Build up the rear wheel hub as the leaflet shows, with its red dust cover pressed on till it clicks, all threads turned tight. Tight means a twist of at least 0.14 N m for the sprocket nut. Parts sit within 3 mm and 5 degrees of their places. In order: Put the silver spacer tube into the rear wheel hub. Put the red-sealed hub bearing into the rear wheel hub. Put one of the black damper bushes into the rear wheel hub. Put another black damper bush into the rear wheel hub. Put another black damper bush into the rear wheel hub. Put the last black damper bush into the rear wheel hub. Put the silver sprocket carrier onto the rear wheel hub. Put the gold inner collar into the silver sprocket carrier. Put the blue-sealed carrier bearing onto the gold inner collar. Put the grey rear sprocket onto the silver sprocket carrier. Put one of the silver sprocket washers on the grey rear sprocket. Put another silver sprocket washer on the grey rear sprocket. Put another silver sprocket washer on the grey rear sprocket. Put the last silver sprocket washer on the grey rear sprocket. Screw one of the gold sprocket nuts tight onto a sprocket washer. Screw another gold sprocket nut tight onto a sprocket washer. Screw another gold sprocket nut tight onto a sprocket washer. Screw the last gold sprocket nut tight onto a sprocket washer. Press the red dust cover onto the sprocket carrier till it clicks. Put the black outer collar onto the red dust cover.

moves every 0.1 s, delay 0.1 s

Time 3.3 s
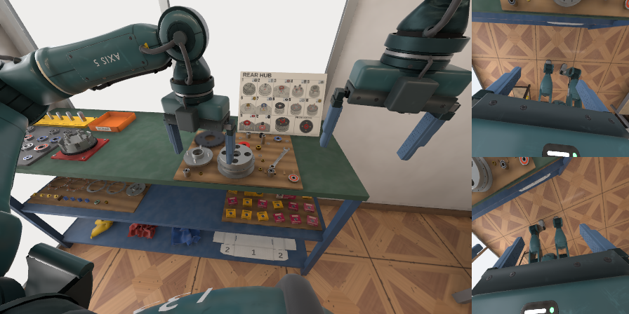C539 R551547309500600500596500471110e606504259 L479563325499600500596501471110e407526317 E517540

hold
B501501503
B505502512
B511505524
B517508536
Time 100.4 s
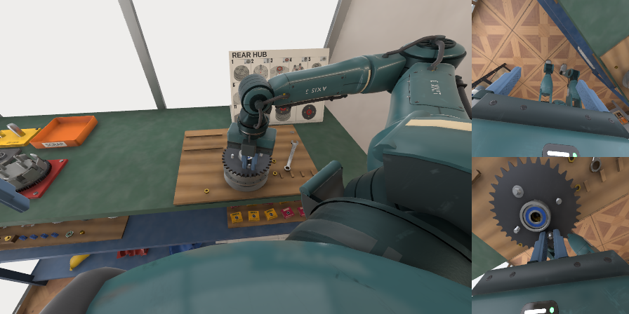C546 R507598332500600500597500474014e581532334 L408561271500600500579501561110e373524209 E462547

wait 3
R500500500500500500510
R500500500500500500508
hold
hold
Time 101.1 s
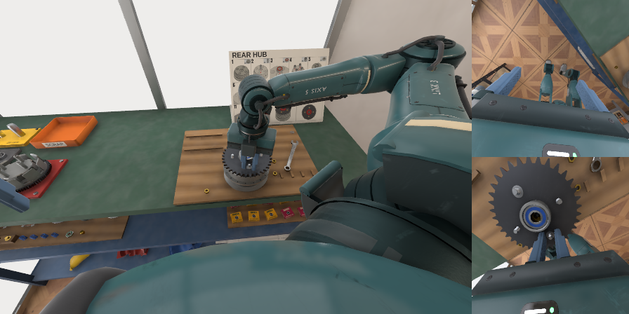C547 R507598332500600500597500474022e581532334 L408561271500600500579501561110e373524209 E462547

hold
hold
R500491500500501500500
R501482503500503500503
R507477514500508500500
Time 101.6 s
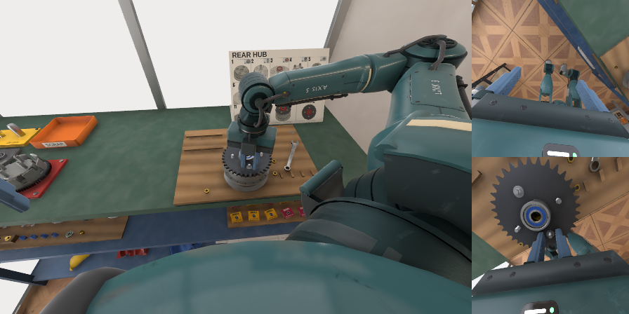C547 R507594332500600500596500473025e582532333 L408561271500600500579501561110e373524209 E462547

R514481528500512500500
R520491540500516500500
R523502546500518500500
R524510549500518500500
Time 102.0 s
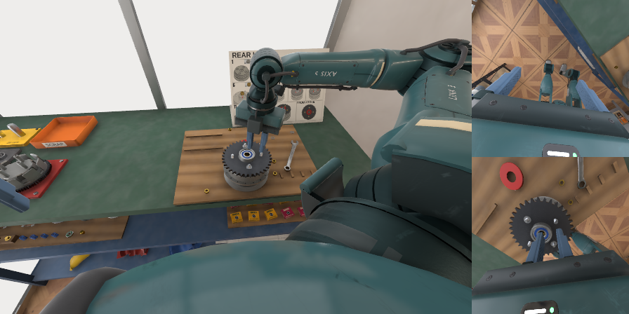C546 R515590347500600500588500452025e588534329 L408561271500600500579501561110e373524209 E462547

R524514548500518500500
R524517547501518499500e502502498
R523520547501518499500e497498502
R522521547501518500500
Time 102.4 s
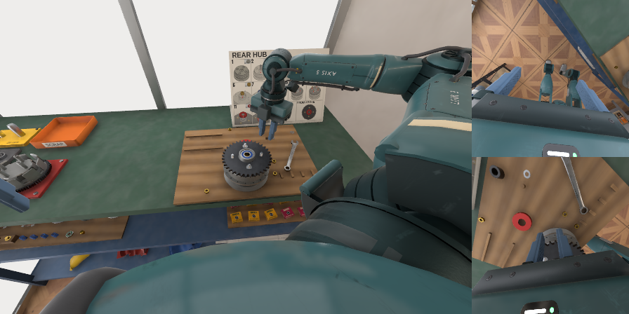C546 R525597367500600500572500431025e589535328 L408561271500600500579501561110e373524209 E462547

R522524546501518500500
R521527543501518500500
R519528540501517500500
R514527528501513500500
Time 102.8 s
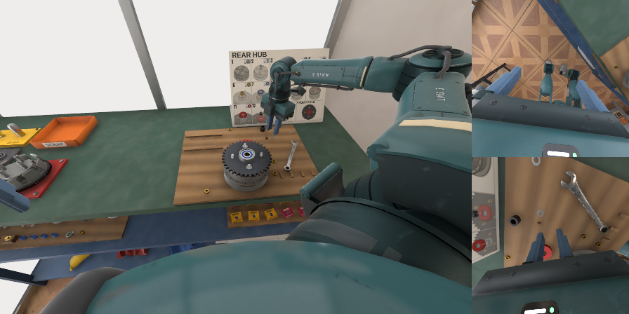C547 R535608385500600500552500414025e584536332 L408561271500600500579501561110e373524209 E462547

R507523515501508500500
R502514506500504500500
hold
hold
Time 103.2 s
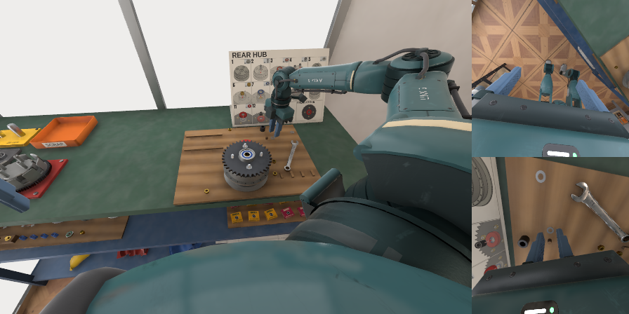C547 R537614389500600500545500411025e582537334 L408561271500600500579501561110e373524209 E462547

hold
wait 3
R500505500
R500511500
R500515499
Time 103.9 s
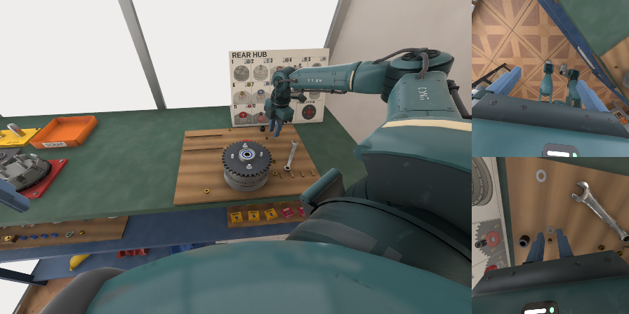C546 R537615389500600500545500411025e581537334 L408561271500600500579501561110e373524209 E462547

R499514500
R499509500
R500504500
hold
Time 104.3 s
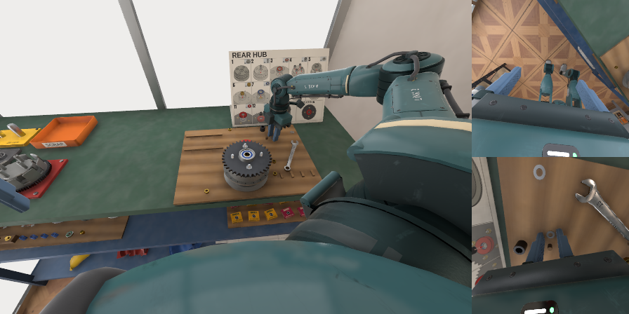C546 R536620389500600500545500411025e580538335 L408561271500600500579501561110e373524209 E462547

hold
R501501500500500500475
hold
hold
hold
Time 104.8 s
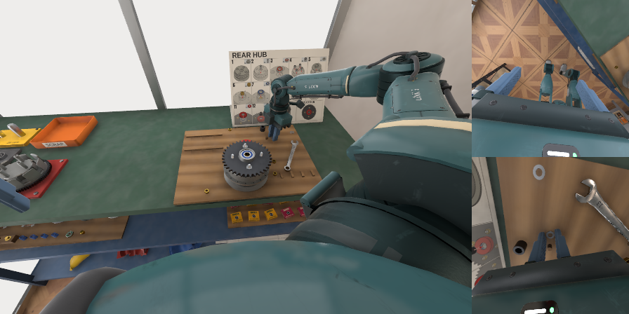C546 R537620389500600500545500411015e580538335 L408561271500600500579501561110e373524209 E462547

R500501500
hold
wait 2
R500490498
R498477494
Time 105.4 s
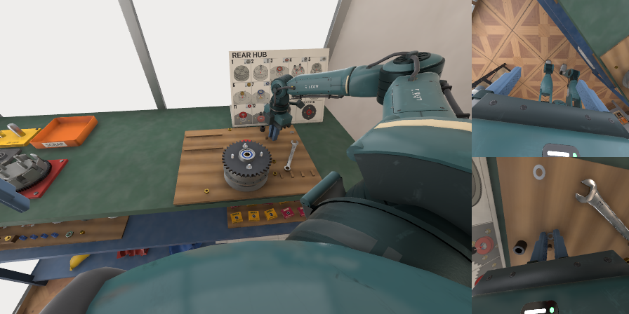C547 R537619388500600500545500411014e581538334 L408561271500600499579501561110e373524208 E462547

R493466484
R488462473
R485464464
R483469459
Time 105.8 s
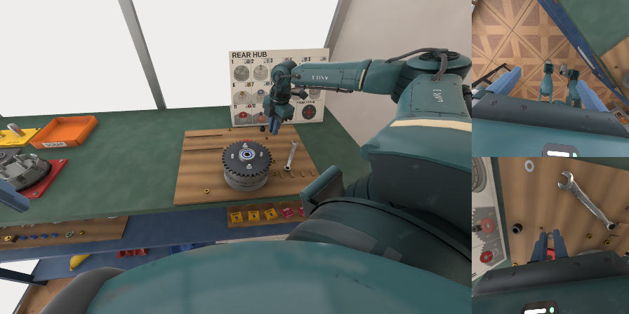C546 R532604378500600501545501411014e588536329 L408561271500600500579501561110e373524209 E462547

R482473456
R481476455
R480481453
R480485452
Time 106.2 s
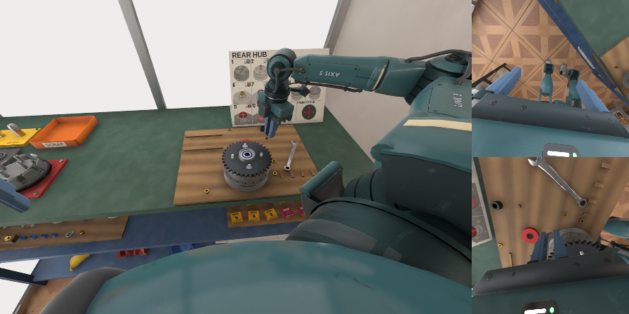C546 R524593360500600501545501411014e591536326 L408561271500600499579501561110e373524209 E462547

R482491455e498495500
R484498461e497493502
R489506476e497497503
R495510490
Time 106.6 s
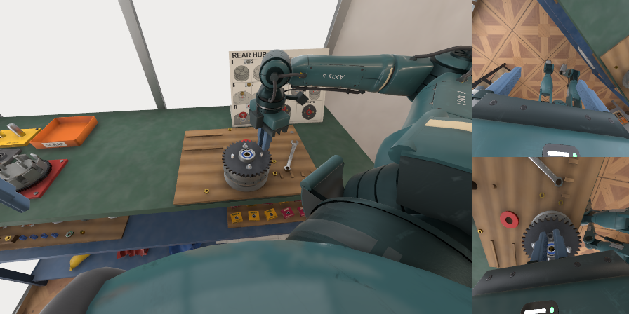C546 R517592344500600501545501411014e590535327 L408561271500600500579501561110e373524209 E462547

R499507497
hold
hold
hold
hold
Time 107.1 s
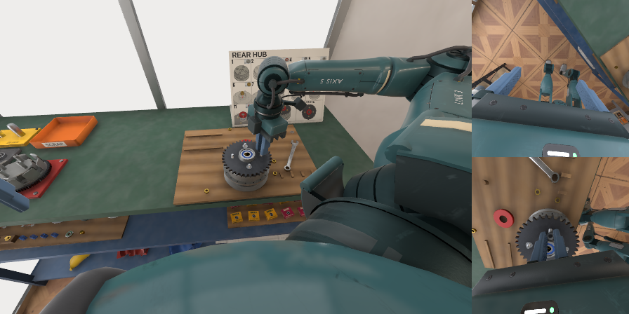C547 R517594343500600500545500411014e590535327 L408560271500600500579501561110e373524209 E462547

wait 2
R502502501
R503503501
hold
R500501500
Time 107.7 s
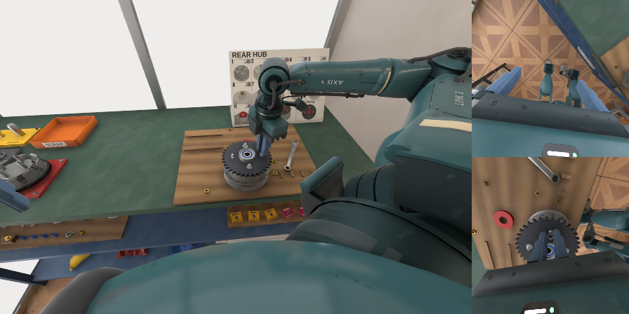C547 R518594344500600500545500411014e591535327 L408560271500600500579501561110e373524209 E462547

hold
hold
hold
R500503500
R500506500
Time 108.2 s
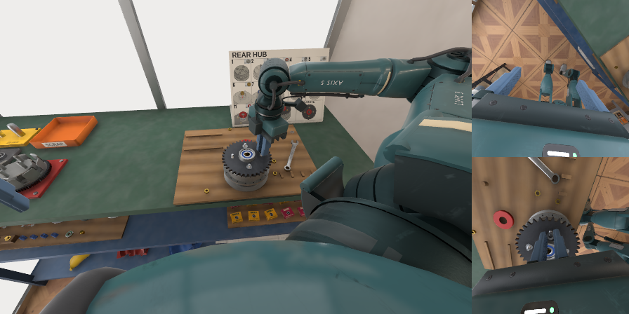C546 R518595344500600500545500411014e591535327 L408561271500600500579501561110e373524209 E462547

R500508500
R500508500
hold
R500502500
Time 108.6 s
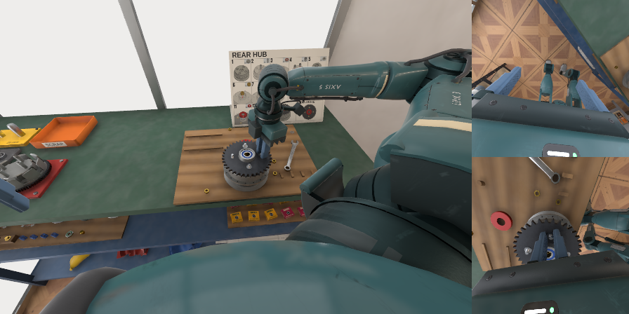C547 R518598344500600500545500411014e590536327 L408561271500600500579501561110e373524209 E462547

hold
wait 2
R500500500500500500510
R500500500500500500508
hold
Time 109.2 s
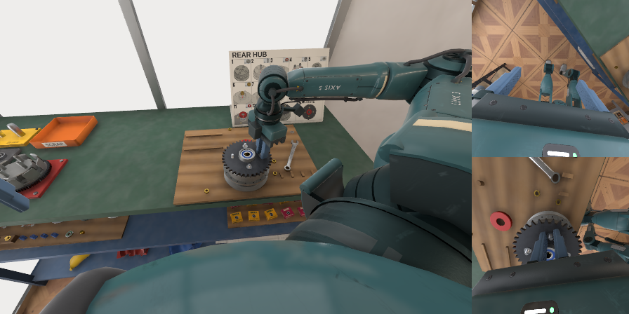C547 R518598344500600500545500411023e590536327 L408561271500600500579501561110e373524209 E462547

hold
hold
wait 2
R501491500
R503483503500500500503
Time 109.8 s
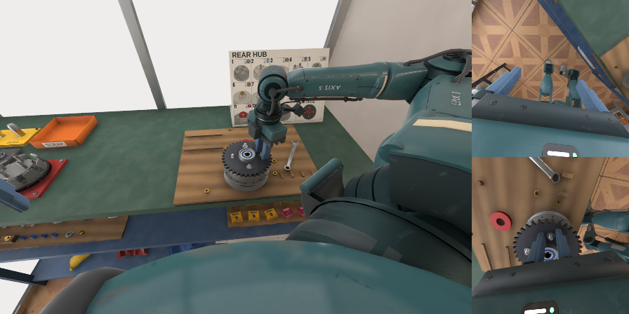C547 R518597344500600500545500411022e591536327 L408561271500600500579501561110e373524209 E462547

R511483515
R520488529
R528496538
R532504543
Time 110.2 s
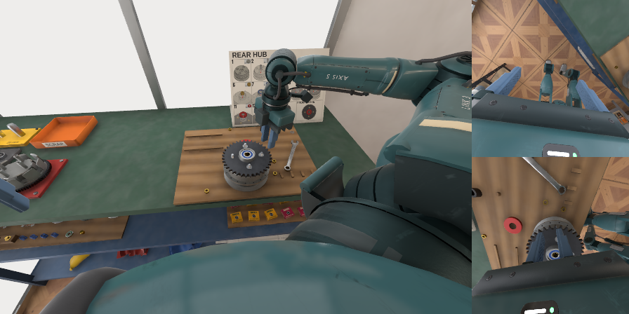C547 R525591354500600500545500411025e594537324 L408561271500600500579501561110e373524209 E462547

R533510545
R532513545
R533515545
R532517543
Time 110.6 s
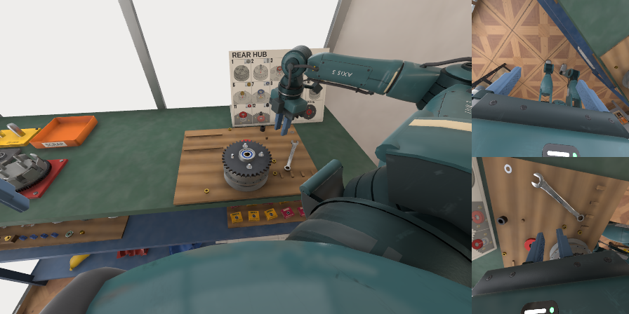C547 R540597372500600499545500411025e595539322 L408561271500600500579501561110e373524209 E462547

R532518543
R531521543e488496511
R529523542e483495514
R527525538e481496516
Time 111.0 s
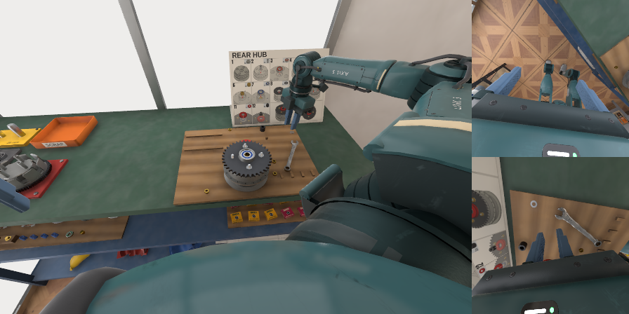C546 R553606390500600499545499411025e591538327 L408561271499600500579501561110e373524209 E462547

R520525528e483499514
R511522516
R504514507
hold
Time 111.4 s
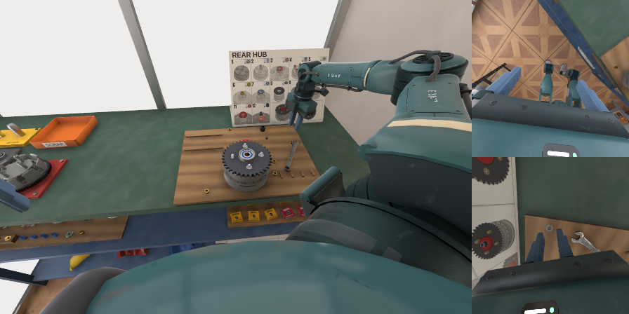C547 R559614398500600499545500411025e585538331 L408561271500600500579501561110e373524209 E462547

hold
hold
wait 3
R500506500
R500511500
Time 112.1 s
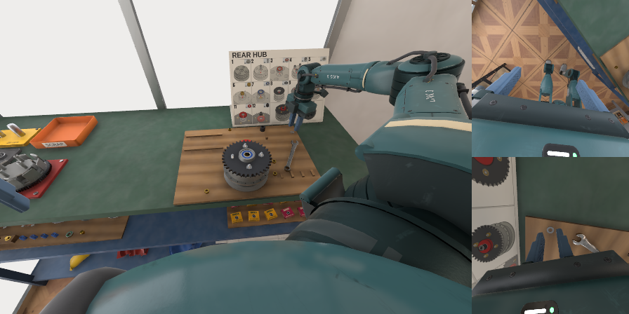C546 R559614398500600500545500411025e585538331 L408561271500600500579501561110e373524209 E462547

R500514500
R500514500
R500509500
R500504500
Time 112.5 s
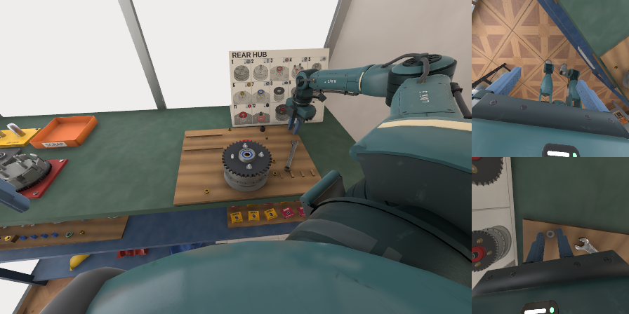C547 R559620398500600500545500411025e584539332 L408561271500600500579501561110e373524209 E462547

hold
hold
R500502500500500500475
hold
hold
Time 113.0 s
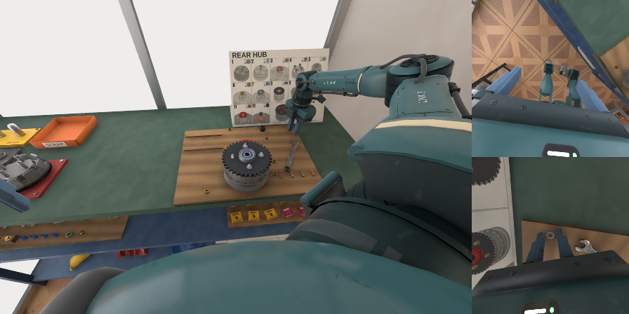C546 R559620398500600500545500411016e584539333 L408561271500600500579501561110e373524209 E462547

hold
hold
hold
R498492498
R493482494
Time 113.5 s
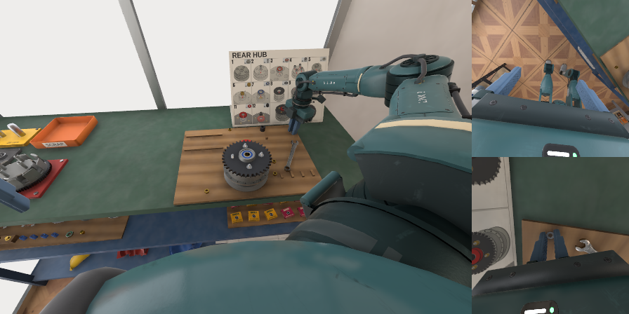C547 R559619398500600500545500411015e584539332 L408561271500600500579501561110e373524209 E462547

R482473484
R472471475
R466473470
R465477468
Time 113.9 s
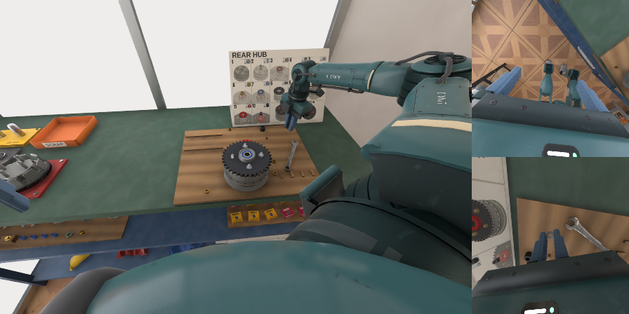C546 R548608389500600501545501411015e589537328 L408561271500600500579501561110e373524209 E462547

R464478466
R463480466
R462482465
R462483466e494493504
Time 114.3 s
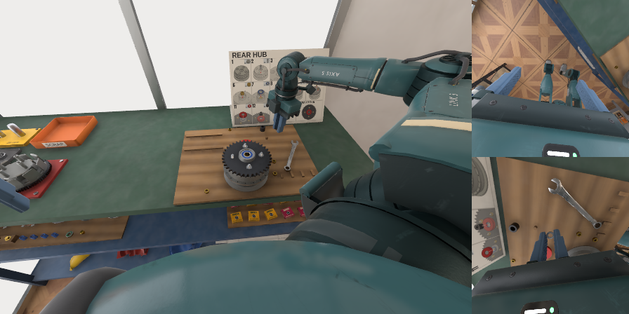C546 R533599375500600501545500411015e590537327 L408561271500600500579501561110e373524209 E462547

R462484465e492490506
R462485464e487488509
R462487464
R462489465
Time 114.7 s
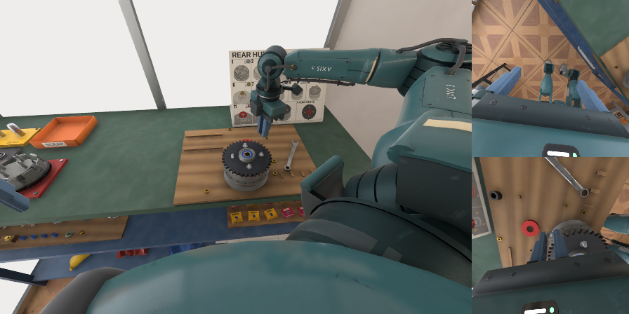C546 R516592360500600501545500411015e585532331 L408560271500600499579501561110e373524209 E462547

R461492465
R461494465
R465500468
R471506473
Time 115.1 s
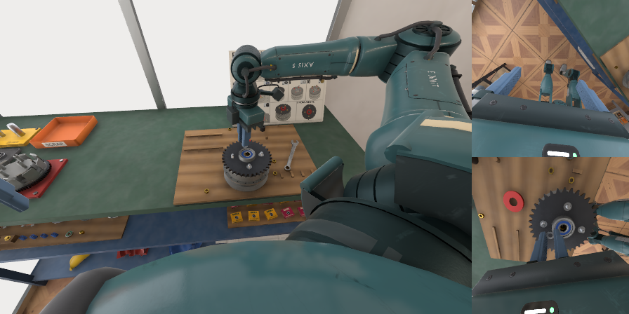C546 R500590346500600501545500411015e574527337 L408560271500600500579501561110e373524209 E462547

R482510484
R493510494
R499506499
R501502500
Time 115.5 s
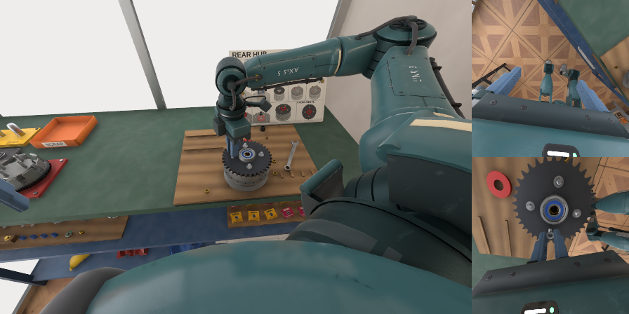C547 R495594341500600500545500411015e569527339 L408560271500600500579501561110e373524209 E462547

hold
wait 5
R499500500
hold
hold
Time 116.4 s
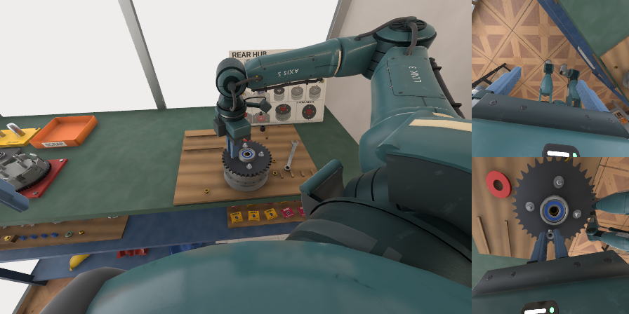C547 R495594341500600500545500411015e569527339 L408560271500600500579501561110e373524209 E462547

hold
R500503500
R500507500e500497500
R500509500e497500501
R500509500e499502501
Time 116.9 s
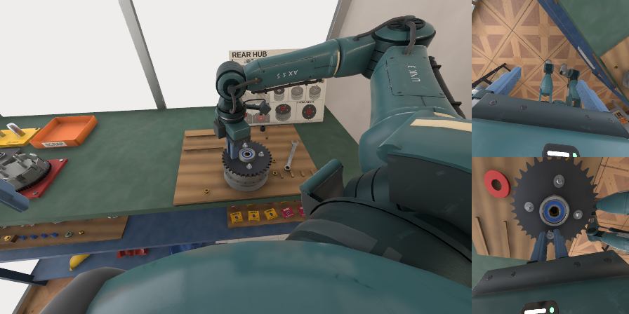C547 R495596341500600500546500411015e569527339 L408560271500600500579501561110e373524209 E462547

R500507500
hold
hold
hold
R500500501500500500510
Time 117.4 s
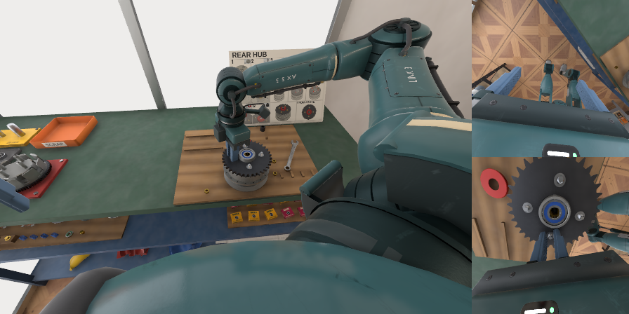C546 R495598341500600500546500411015e568527340 L408561271500600500579501561110e373524209 E462547

R500500501500500500507
hold
hold
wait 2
R500491499
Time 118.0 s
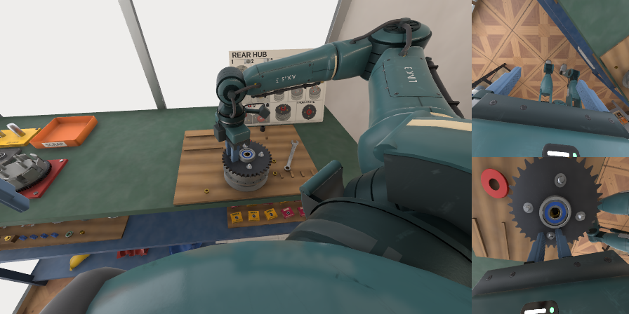C547 R495598342500600500546500411022e568527340 L408561271500600500579501561110e373524209 E462547

R498482498
R488481490500501500500
R476489481500502500500
R467505474500503500500
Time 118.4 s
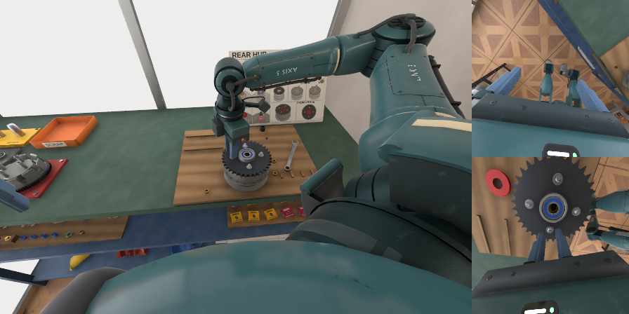C546 R492592339500600500545500411022e564524341 L408560271499600500579501561110e373524209 E462547

R463521471499503500500e454496511
R468534474499503500500
R473541479500503500500
R483539487500503500500
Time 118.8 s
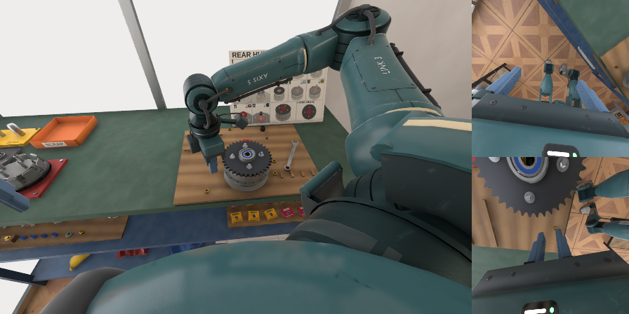C546 R478601328500600500541500409022e545526345 L408560271500600500579501561110e373524209 E462547

R492531494500502501500
R498518498
hold
R500501500
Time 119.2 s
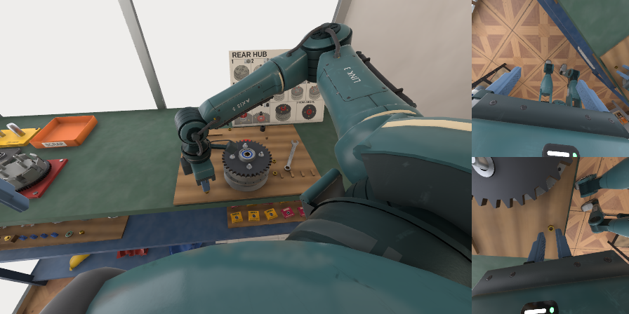C547 R474612325500600500538500408022e541530346 L408560271499600500579501561110e373524209 E462547

hold
hold
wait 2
R501506500
R502512500
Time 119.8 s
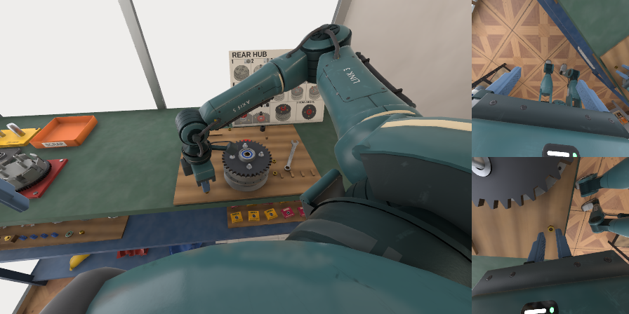C546 R475613326500600500538500408022e541531346 L408560271500600500579501561110e373524209 E462547

R502516500500499500500
R500515500
R500511499
R500505500
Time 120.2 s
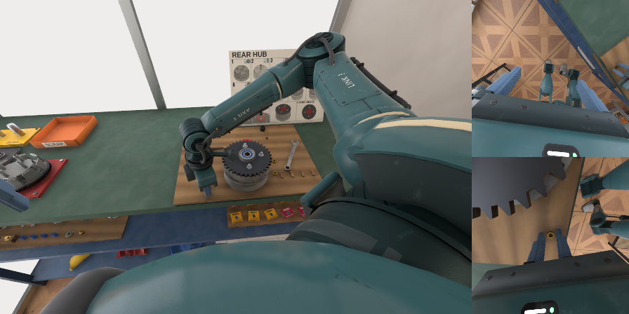C547 R475619325500600500539500408022e540534346 L408560271500600500579501561110e373524209 E462547

hold
hold
R500500500500500500478
hold
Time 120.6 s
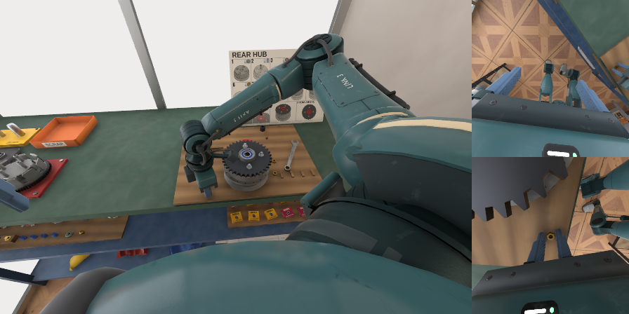C547 R475620325500600500539500408017e540534346 L408560271500600500579501561110e373524209 E462547

hold
hold
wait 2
R500490500500493500500
R501479501500484500500e503486498
